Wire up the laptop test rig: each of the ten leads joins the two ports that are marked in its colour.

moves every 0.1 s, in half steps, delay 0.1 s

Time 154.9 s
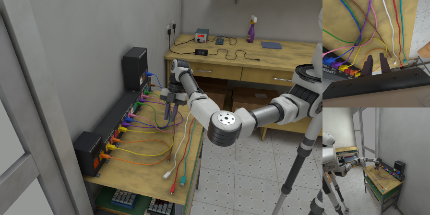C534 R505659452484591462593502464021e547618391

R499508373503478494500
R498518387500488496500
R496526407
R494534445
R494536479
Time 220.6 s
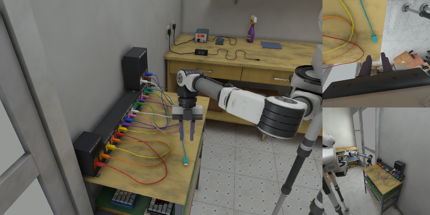C534 R520657421499592461600499496027e570590369

R498548502
R498524502
hold
hold
hold
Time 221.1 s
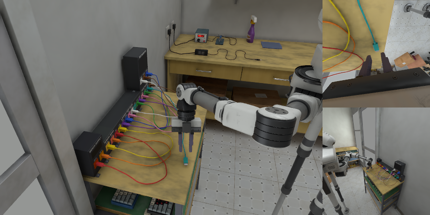C534 R520668421499592460600499496027e567596369

R502512498
R502526496
R502540496
R500548496e496518498
R500546498502500500500
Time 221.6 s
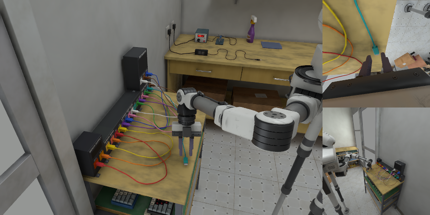C534 R521674420499592461600499496027e567599368

R500536500
R500518500
R500506500
R500502500500500500473
hold
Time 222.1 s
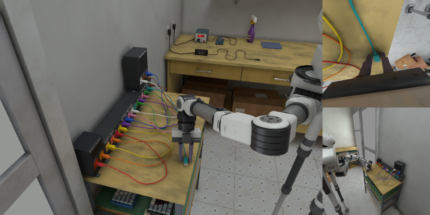C534 R521680420499592461600499496027e566602368

hold
hold
hold
hold
R502486502
R503466506
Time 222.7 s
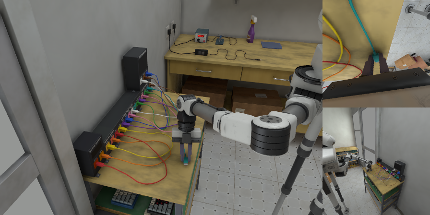C534 R521679421499592461600499496016e566602368

R505438515500510500500
R501422526500522500500e505454509
R497426552500536500500e492456523
R492442578500546500500e474468538
R489464587500552500500e465482545
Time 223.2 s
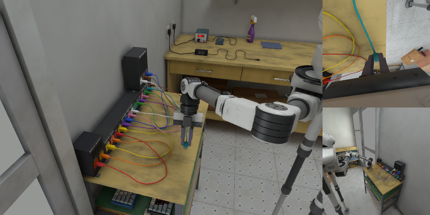C534 R520662431490592463596499472016e565593373

R487480587500554500500
R483492583500554500500
R482496581500552500500
R480500578500552500500
R476500576502552502500e476502536
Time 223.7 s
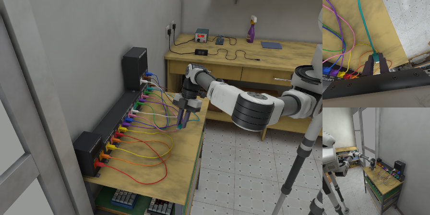C534 R516660453474592472571499430016e556593384

R472500572502552502500e478504534
R468500571500552500500e479506530
R463500571500552500500e479510530
R459500568500552500500e481512528
R453500565500554500500e481516526
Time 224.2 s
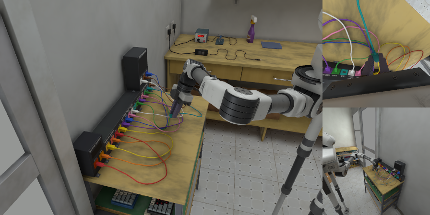C534 R508660470464592486535499406016e551594391

R445500565502554500500e481520526
R437500566502552502500e481520530
R429502567500552502500e478524538
R418512570500548502500e472532553
R410522571502542500500e472536561
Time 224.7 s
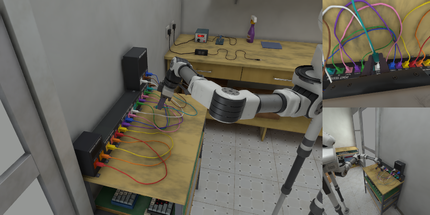C534 R491660488462593504487499401016e545599400

R418540554502526500500e476538558
R430550533
R446538519500500502500
R459518512
R477504506
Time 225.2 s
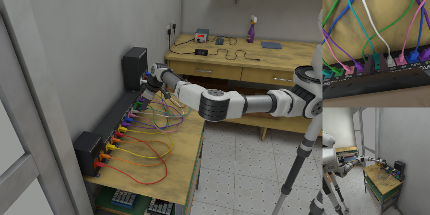C534 R472670500463592510472500404016e539609416

hold
R500500500
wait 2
R496500500
R492500501
R492500503
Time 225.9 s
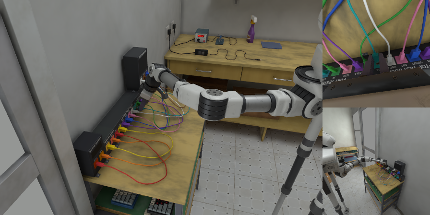C534 R470670500463592510472500404016e539610417

R492500503
R492500503
R492500503
R490500501
R490500501
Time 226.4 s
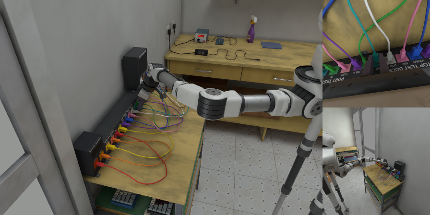C534 R468670501463592510472500404016e538611418

R492500501
hold
R494500501
hold
R492500501
R488500501
R482500502501500506500
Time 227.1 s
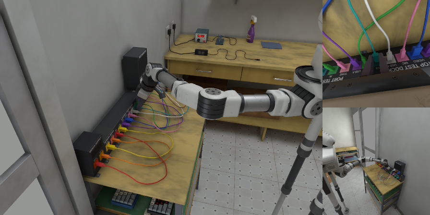C534 R468670501464593510472500404016e538611419

R478498502
R476498500501500508500
hold
hold
R492498499502498504500e500492498
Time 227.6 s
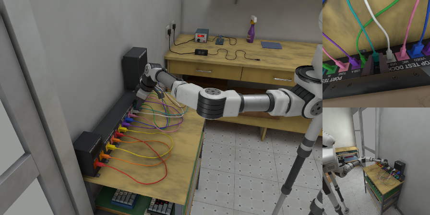C534 R466670501463592510472500404016e538611420

R502500500500500500500e503492494
R504500498
hold
hold
R500498500500500500500
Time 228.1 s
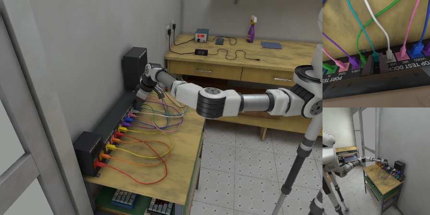C534 R466670501463592511472500404016e538610419

hold
hold
hold
R502500500500500500510
R502500500500500500507
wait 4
R500494498
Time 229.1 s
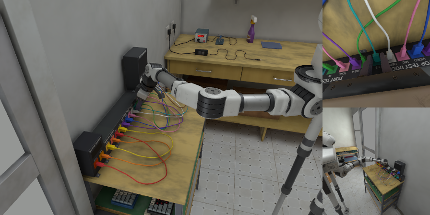C534 R467670501463592511472500404023e538610419

R504482498
R513466495500500500540
R523450490502500502540
R538434484503500508540e512458459
R555424476503500512540e523448438
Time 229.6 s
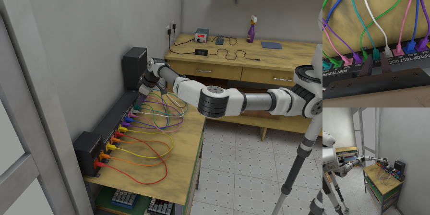C534 R472659499461591512472500404031e540605414

R568422467505500515540e530448427
R574426463506500517540e536452421
R578428462506500519540e542454424
R580428462504500519535e546456428
R583430460504500519500e547460435
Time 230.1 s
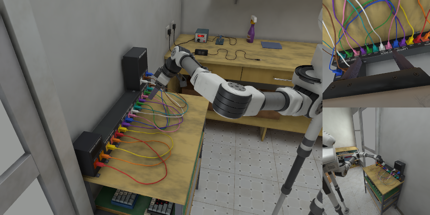C534 R489641491448584515472500404096e547594398

R583430460504500517500e549462439
R578434464503500510500e536492447
R567442471502500504500e524506460
R553454477502500502500
R538464484
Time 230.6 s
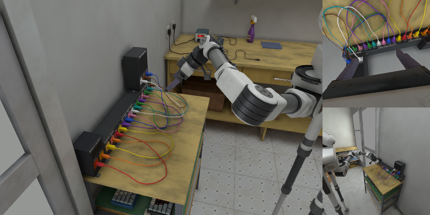C534 R510623481439577518472500404110e559588381

R525476491
R510488497
R502498500
hold
hold
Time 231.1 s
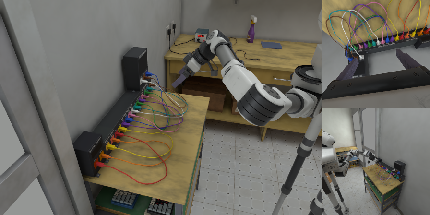C534 R513620480439577518472500404110e561587380

hold
hold
hold
hold
hold
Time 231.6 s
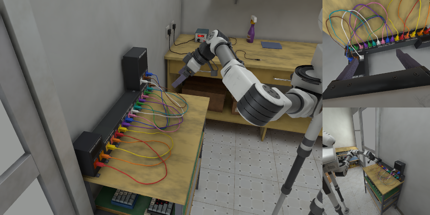C534 R513620480439577518472500404110e561587380

done
